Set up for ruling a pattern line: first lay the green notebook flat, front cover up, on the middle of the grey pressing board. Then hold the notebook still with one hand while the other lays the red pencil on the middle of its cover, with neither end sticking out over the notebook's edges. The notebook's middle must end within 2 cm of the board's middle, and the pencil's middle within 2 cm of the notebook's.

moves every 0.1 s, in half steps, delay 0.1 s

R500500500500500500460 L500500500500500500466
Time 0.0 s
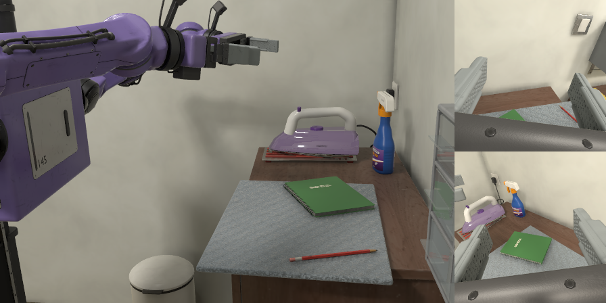C517 R504525478577517561563498422094e404521383 L523530550586509450450505414094e421548637

R511514499498502505460 L508516498503500505500
R528536497495506512460 L520540496507498512500
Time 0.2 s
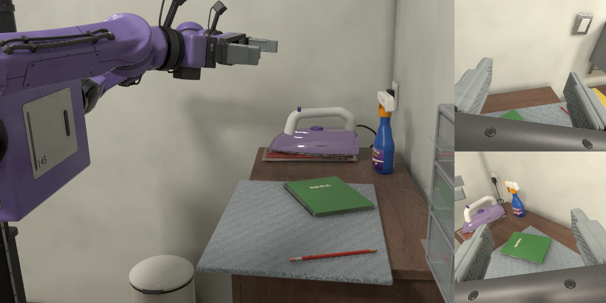C517 R504525478577517561562498422058e404521383 L523530550586509450450505414060e421547637

R548566493491512521482 L538572496512498523500
R569590489488516529500 L553600493515498533500
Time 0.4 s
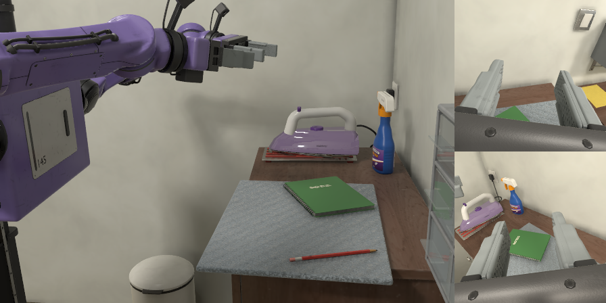C517 R507529477578522559561500420040e406520385 L526535549586515451450504413060e423545636

R579608487486520534500 L563620491519498540500
R586616486484520538500 L565630490520496542500
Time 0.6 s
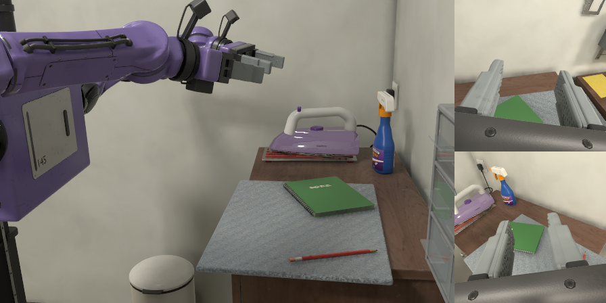C517 R515540476578534553555503417040e411518388 L532547548583530453450503413060e427541634

R584620487483522536500 L563632491521496543500
R581620487483522536500 L560632493521496543500
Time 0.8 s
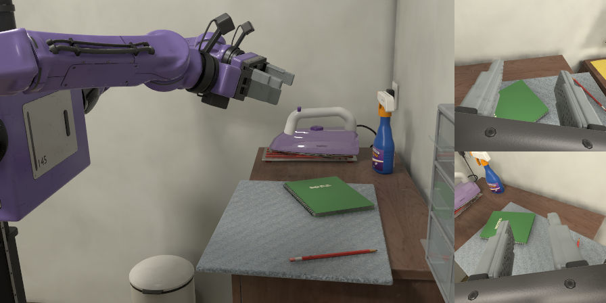C517 R521547475577542548551504414040e417516392 L536555548581539455451502413060e432536631

R578622486484522538500 L558632494521496543500
R576620485484522538500 L556632495522496542500
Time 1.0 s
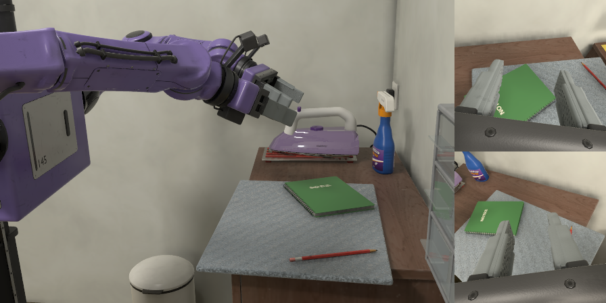C517 R527557474575552541545505411040e423515397 L541566547575551459451501413060e438531626

R574622486482520539500 L554634494522496542500
R569624486482520539500 L549634494522496542500
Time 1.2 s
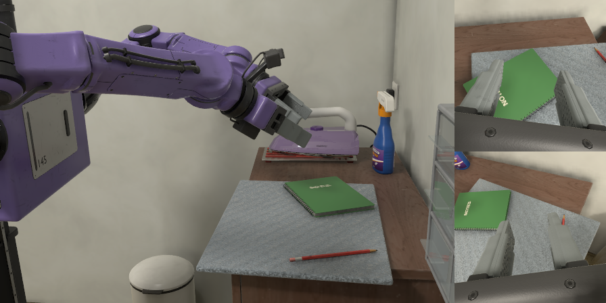C517 R533567473571562534539506408040e430516403 L546577547569562463452501412060e445528620

R566626488484520538500 L545634495520496542500
R561628488483522536500 L540636495520496542500
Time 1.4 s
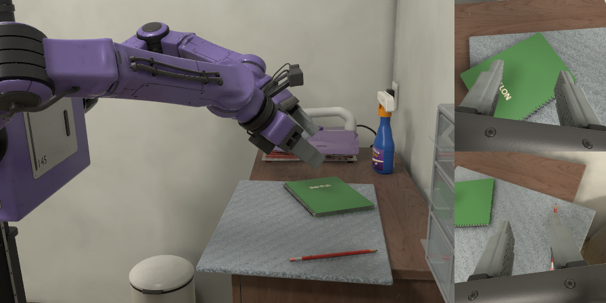C517 R539577472565571527534505406040e437519409 L550588546561572468453501412060e452527614

R555630489483522536500 L532620497517496536500
R549632490483522536500 L521592498513498529500
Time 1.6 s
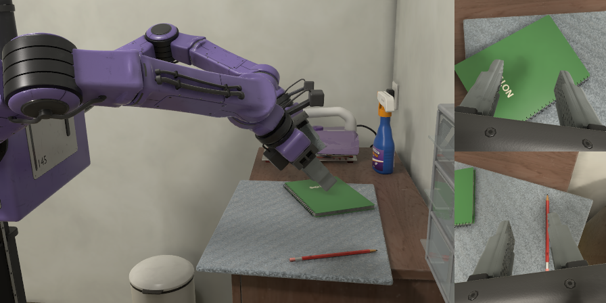C517 R544588471559578520527504404040e443524416 L553599546553580473454500411060e458530607

R537622492485520535500 L513578500511498526500
R521604493488516529500 L507584501513498525500
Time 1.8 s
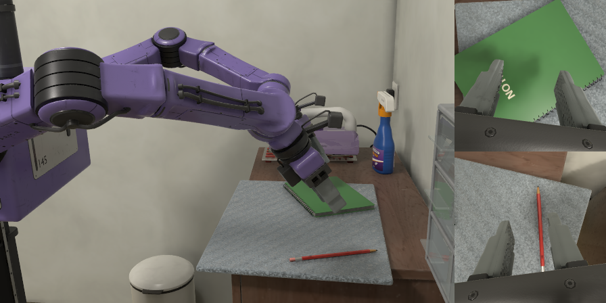C517 R548599470551585513521502402040e449530423 L554605546547585476454500411060e462532603

R509572495490512519500 L503578501512498523500
R503540496 L502552499
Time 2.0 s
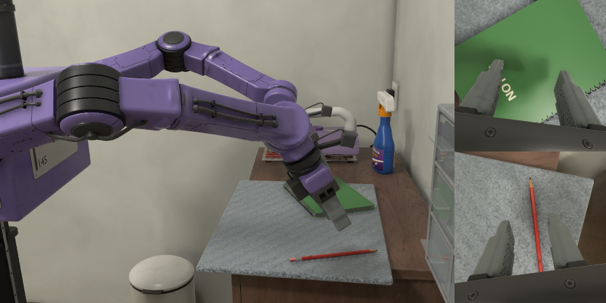C517 R549607470544589508517500401040e452535428 L555614546539590480455500411060e465535598

hold
R500502500
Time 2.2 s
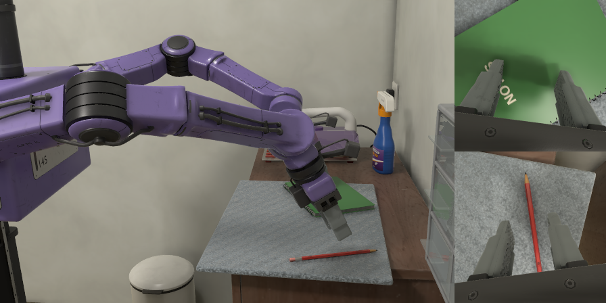C517 R549608469544590507516500401040e453536429 L555616546538590481455500411060e466536597

R498498501500500500500
hold
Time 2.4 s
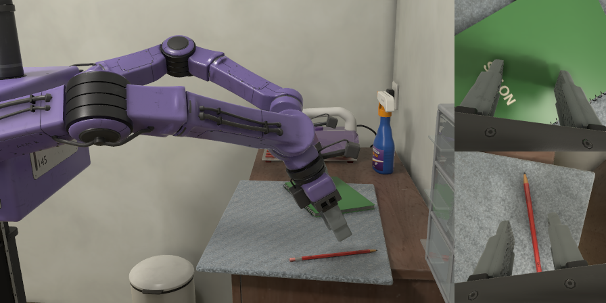C517 R549608469544590507516500401040e453536429 L555615546538590481455500411060e466536597

L500500500
L500502500
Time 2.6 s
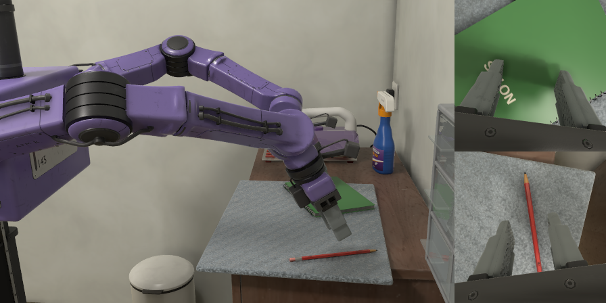C517 R549608469544590507516500401040e453536429 L555616546538590481455500411060e466536597

L501510502
L500520504
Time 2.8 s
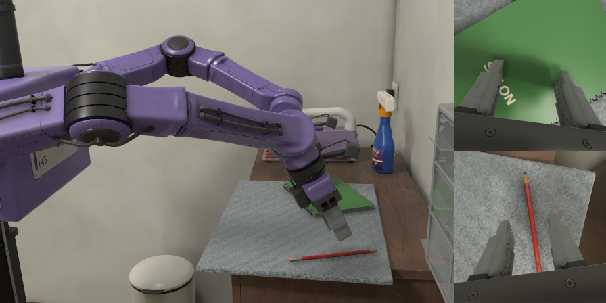C517 R549608469544590507516500401040e453536429 L555616546538590481455500411060e466536597

L502528504
L500528500501500502500
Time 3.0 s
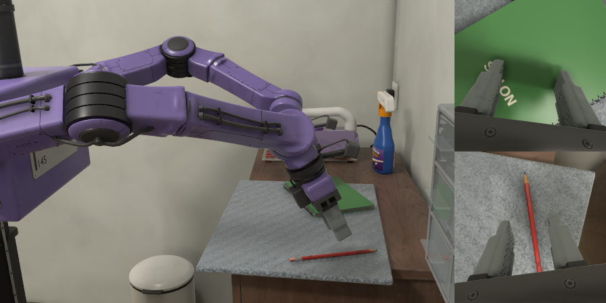C517 R549608469544590507516500401040e453536429 L555616546539590481455500411060e466537597

L492530489
L481530472
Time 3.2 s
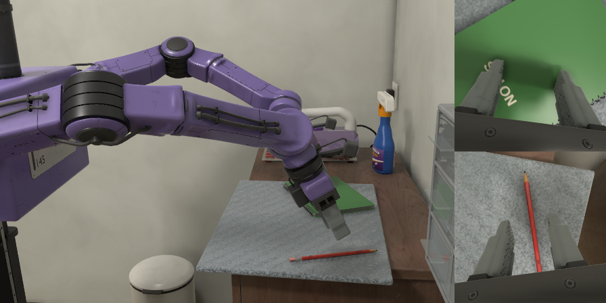C517 R548607469544589507516500401040e453536429 L555616546539590481455500411060e467537597

L464530449
L450530427
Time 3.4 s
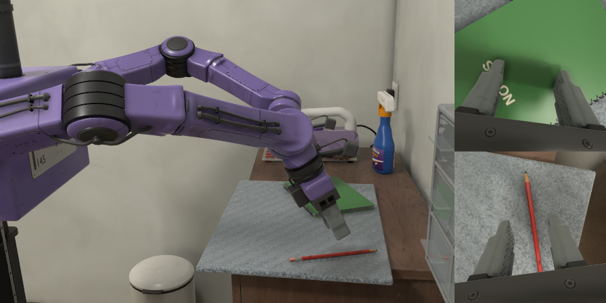C517 R549608470544590507516500401040e453536429 L554616544540590481456500410059e466536596

R504502498 L441530414503502505500
R503502496 L439530410
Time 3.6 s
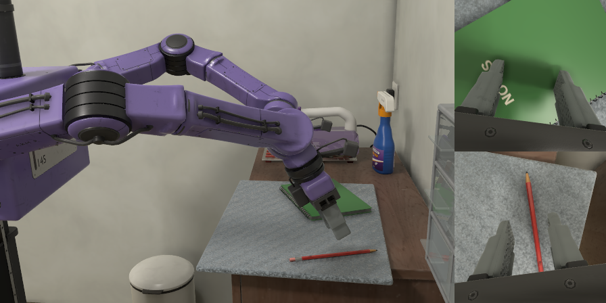C517 R549608470544589507516500401040e453536429 L548616536539590481455500410058e467534595

L440530412502502508500
L441530414
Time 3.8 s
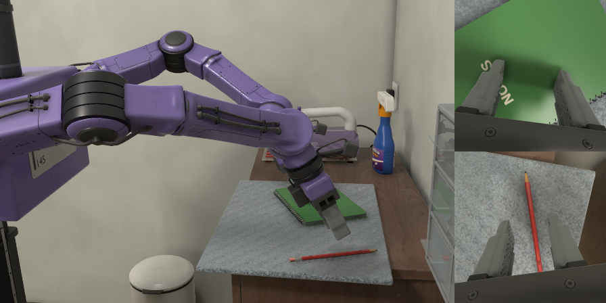C517 R548608470544590507516500401040e453536429 L545616531539590481455500411059e467532592

L442530415
L443530417
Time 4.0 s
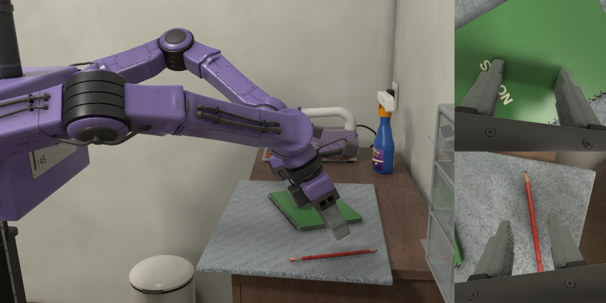C517 R548608470544590507516500401040e453536429 L541617525538590481455500410060e467531589

L449530430503502505500
L460530446
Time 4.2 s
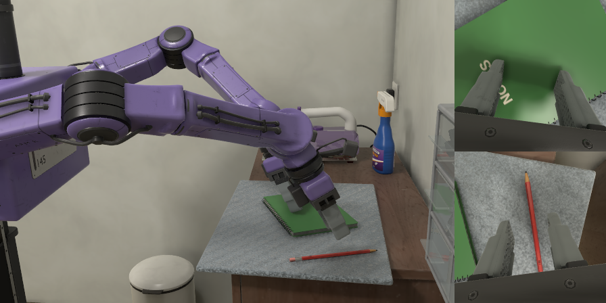C517 R548608470544590507516500401040e453536429 L537617519538590481455500411059e468529586

L474530468
L483530482
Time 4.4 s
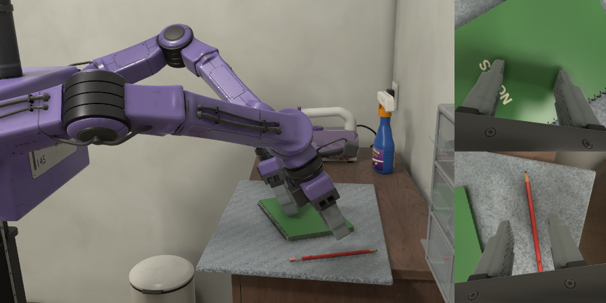C517 R549608470544590507516500401040e453536429 L535617516538591481455500411058e468528585

L490530489
hold
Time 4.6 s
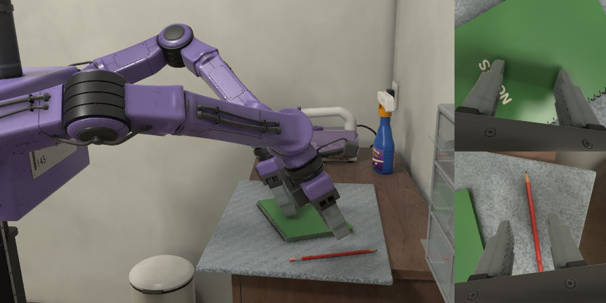C517 R549608470544590507516500401040e453536429 L535617516538591481455500411059e468528585

L491530491503500505500
hold
L492530493
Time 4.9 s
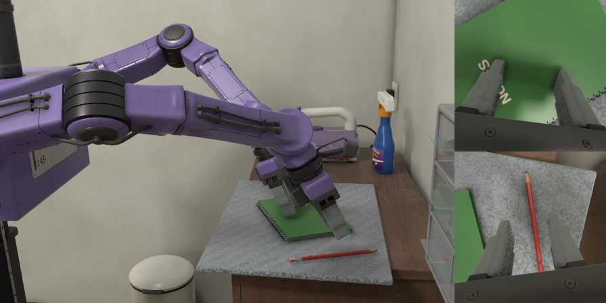C517 R549608470544590507516500401040e453536430 L535617516538591481455500411058e468528584

hold
R505510497 L495516496
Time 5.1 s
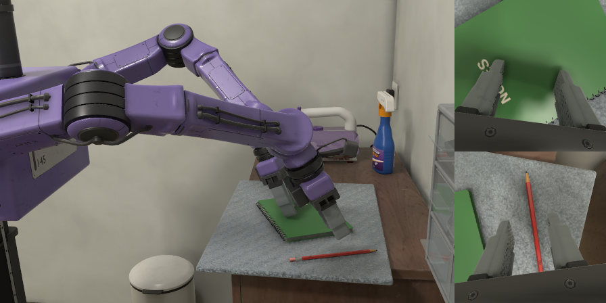C517 R549608470544590507516500401040e453536429 L534617516538591482455500410059e468528584

R505520497 L498496501502502504460
R505534497 L490484512502502504460
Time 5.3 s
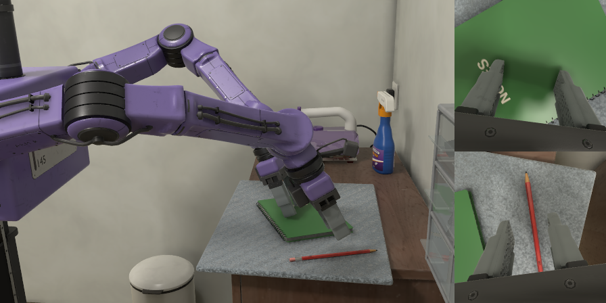C517 R549609470544590507516500401040e453537430 L534617516537591482455500411059e468528584

R504544498500502500500 L477478530502500504460
R500542500 L458476554502500504473e470468550
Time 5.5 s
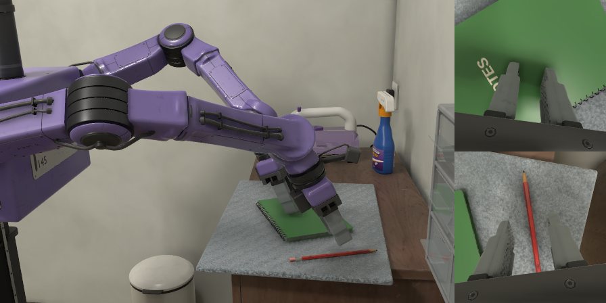C517 R549612469544590507516500401040e453538430 L533615517536592482455500411019e467527586

R499532503502502499500 L440488570e462470565
R499526503 L441500572502500504500e463476563
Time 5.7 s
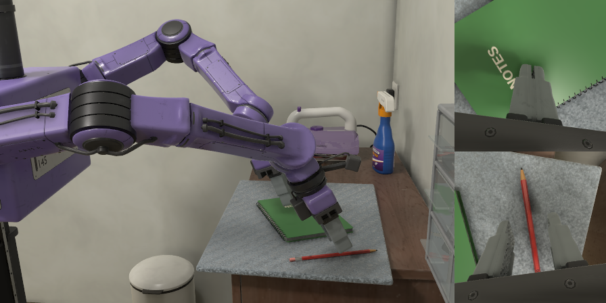C517 R549615469544590507515500401040e454540430 L529613522535592483455500411000e464524591

R501530502 L449512558
R499528498 L469520535
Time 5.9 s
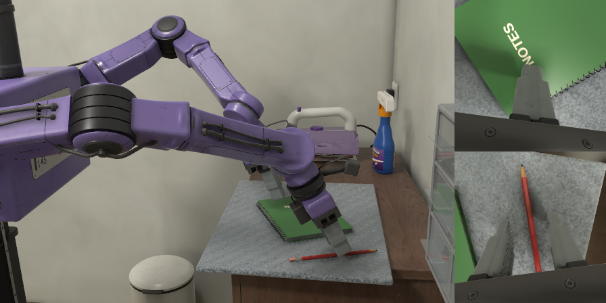C517 R549617470544589507515501401040e454541430 L524614528535592483455500411000e461523596

R499524498 L484526517
L494522506501500502500
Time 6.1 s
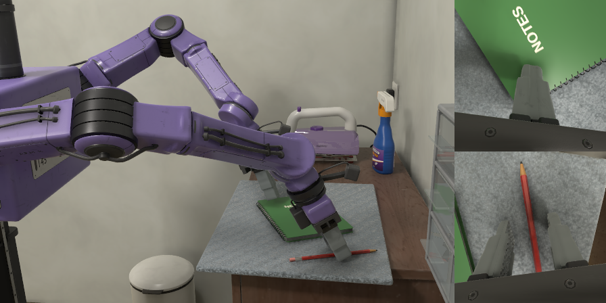C517 R549620470544590507515501401040e454542430 L523616530534592483455500411000e461523598

hold
hold
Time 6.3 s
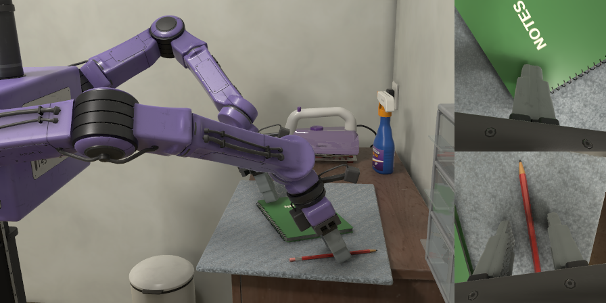C517 R549620470544589507515501401040e454542431 L523617530534592483455500411000e461523598

R502504499498500501460
hold
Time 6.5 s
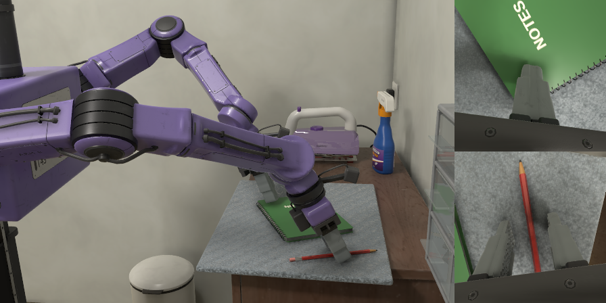C517 R549620469544589507515500401033e454542431 L522617530534592483455500411000e461523598

hold
R501504502
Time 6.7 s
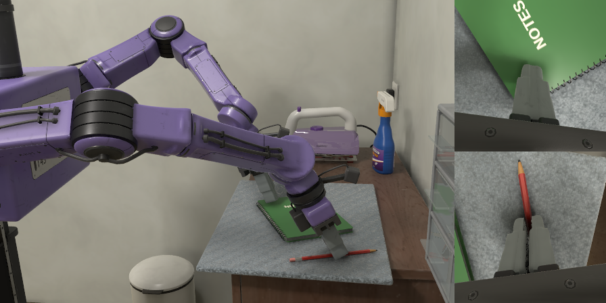C517 R549620469544590507515500401006e454543431 L522617530534592483455500411000e461523598

hold
R501496502
R501482502
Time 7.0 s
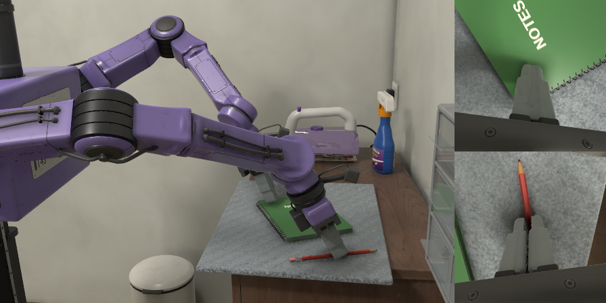C517 R549620469544590507515500401006e454542431 L522617530534592483455500411000e461523598

R501460502
R502440499
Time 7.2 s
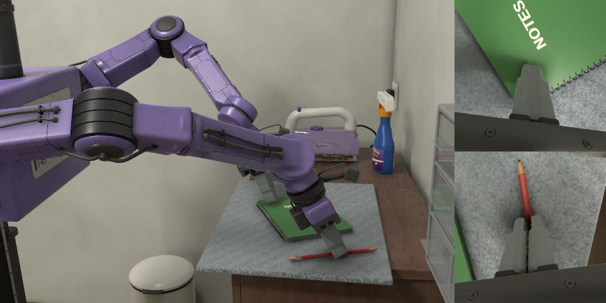C517 R549617470544590507515500401006e454541431 L522617530534592483455500411000e461523598

R500444500
R502462499
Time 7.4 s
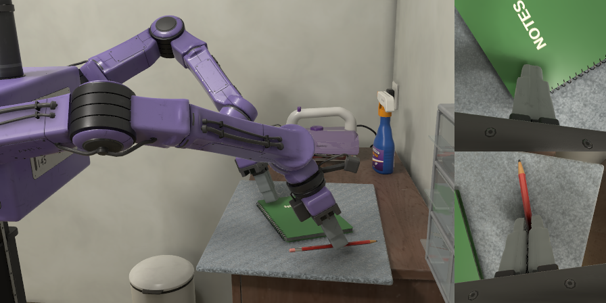C517 R549612469544589507515500401006e453538430 L522617530534592483455500411000e461523598

hold
hold
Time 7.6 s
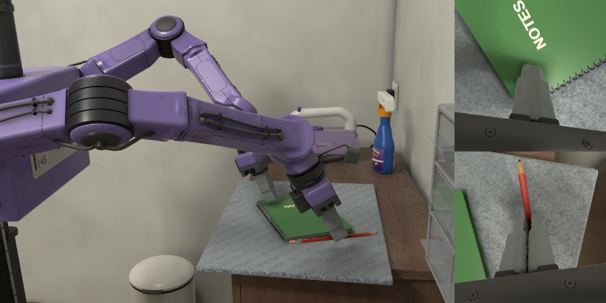C517 R549610469544590507515500401006e453537430 L522617530534592483455500411000e461523598

hold
hold
R499496514500492500500
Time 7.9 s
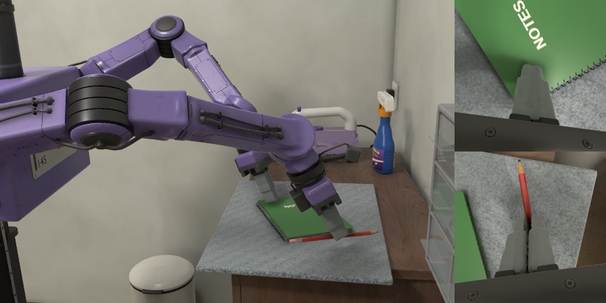C517 R549610469544590507515500401006e453537430 L522617530534592483455500411000e461523598

R494492531502482499500
R489490551502470499500
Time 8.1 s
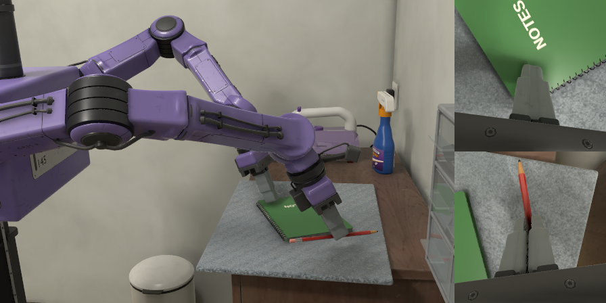C517 R549609471544590508519500402006e453537430 L522617530534592483455500411000e461523598

R487490566502462499500
R484494576500456500500
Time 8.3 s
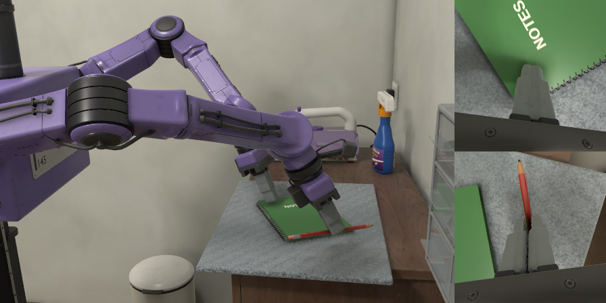C517 R548608478543589514531500405006e453538430 L522617530534592483455500411000e461523598

R483496579500454500500
R483498579500454500500
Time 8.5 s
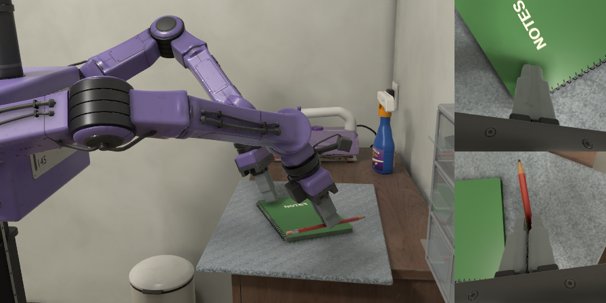C517 R546608484540589519543500410006e454539432 L522617530534592483455500411000e461523598

R483500579502456499500
R481502580502456499500
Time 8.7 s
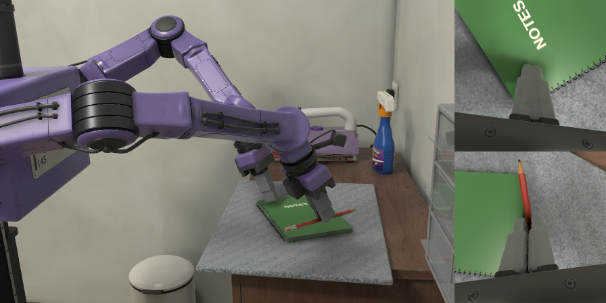C517 R545608489538589523552500414006e454540434 L522617530534592483455500411000e461523598

R481504580502456499500
R481508580500454500500
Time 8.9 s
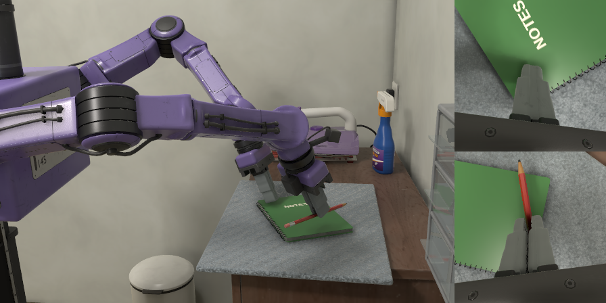C517 R544608496535589528562500422006e455542436 L522617530534592483455500411000e461523598

R480510578500454500500
R480512578500454500500
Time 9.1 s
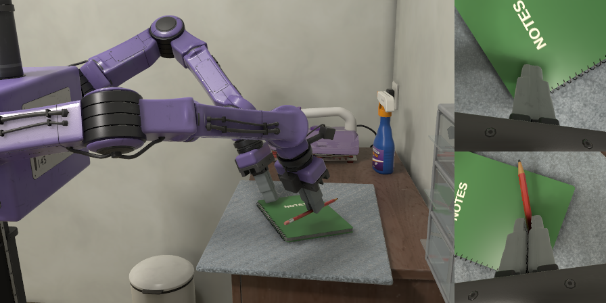C517 R542609502531589532572500431006e456544439 L522617530534592483455500411000e461523598

R481514576502458499500
R486516559502466499500
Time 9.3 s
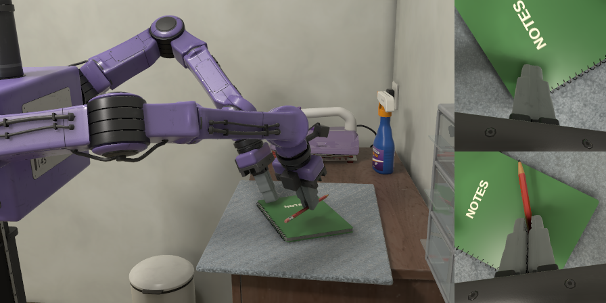C517 R540610508527589536580500440006e456547444 L522617530534592483455500411000e461523598

R489516544502476499500
R493524533500484500500
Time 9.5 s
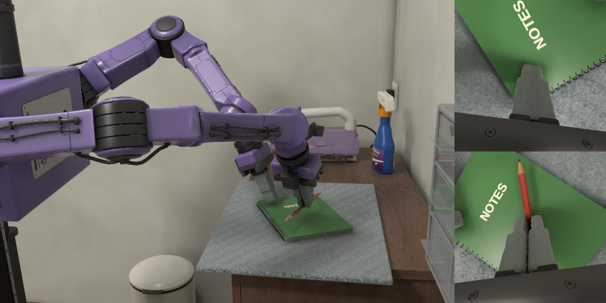C517 R539611513524589539585500447006e456549447 L522617530534592483455500411000e461523598

R491534534500490500500
R494532528
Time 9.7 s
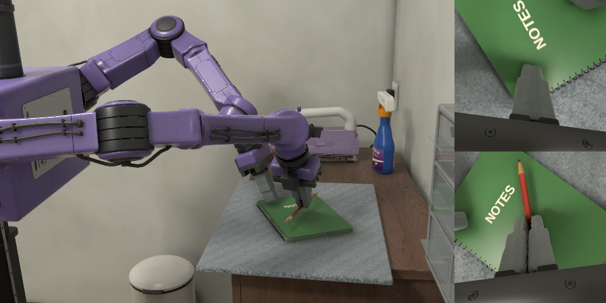C517 R539613515522589540587500450006e456551449 L522617530534592483455500411000e461523598

R498524517
hold
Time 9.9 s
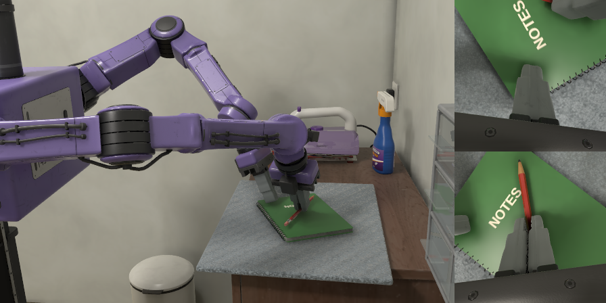C517 R538616517522589540587500451006e456552451 L522617530534592483455500411000e461523598

hold
hold
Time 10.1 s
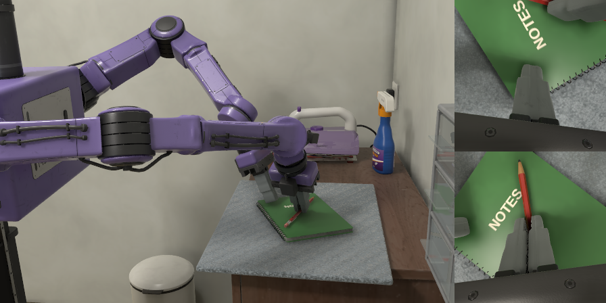C517 R538616517522589540587500451006e456553451 L522617530534592483455500411000e461523598

hold
R502502499500500500522
hold
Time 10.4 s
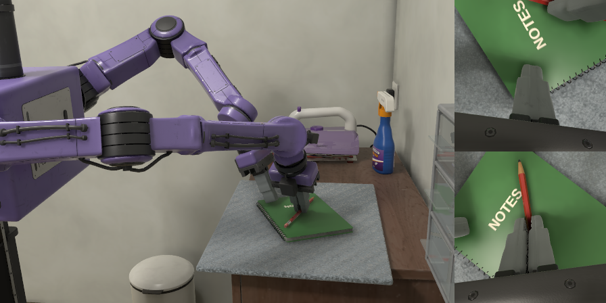C517 R538616517522589540587500451008e456553451 L522617530534592483455500411000e461523598

hold
R500500500
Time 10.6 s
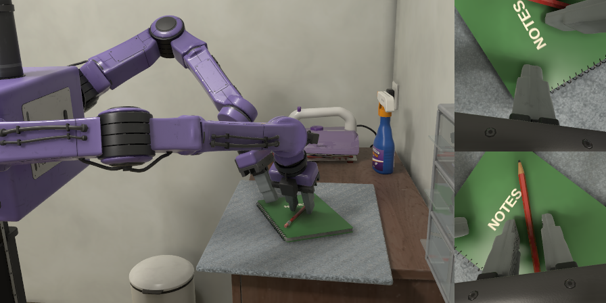C517 R538616517522589540587500451028e456553451 L522617530534592483455500411000e461523598

R500496500
R500488500
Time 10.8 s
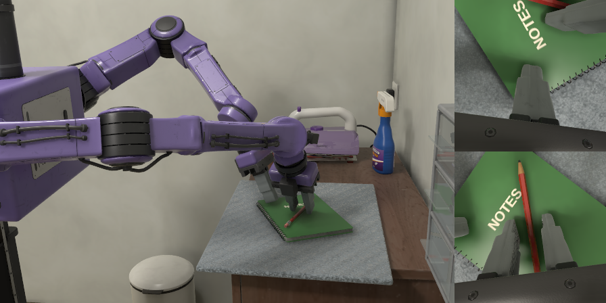C517 R538616517522589540587500451028e456553451 L522617530534592483455500411000e461523598

R500472500 L500500500
R501452497 L501488502
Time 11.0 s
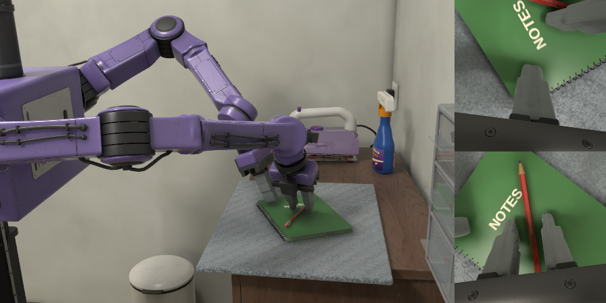C517 R538615517522589540587500451028e456552451 L522617530534592483455500411000e461523598

R498428492500500500540 L499468503
R493406483500500500540e498438474 L498442505
